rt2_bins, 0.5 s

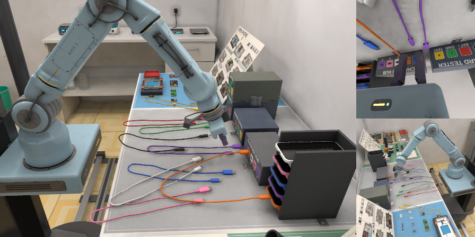R 637 -39 58, 41 -2 -91, 4 100 0, 18. Base. Camera 461 -761 532, 4 87 -48, 100 -4 0

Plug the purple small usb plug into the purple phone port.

0 135 128 111 128 128 130 190 128 128 128
